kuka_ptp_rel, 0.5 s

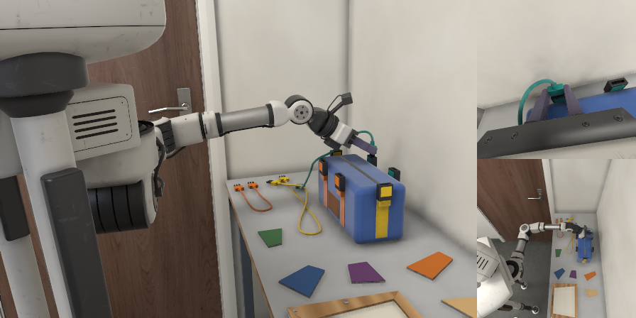R joints -56 91 85 93 93 38 -3, 934 -8 174, 71 -47 -53, -56 -83 -2, 29. Torso joints 518. Base. Camera 1 -567 467, 62 73 -28, 75 -66 -6

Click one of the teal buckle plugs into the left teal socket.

PTP_REL {A1 0.19, A2 -0.37, A3 0.34, A4 -0.25, A5 0.29, A6 -0.32, A7 0.13}
GRIP(0.0)
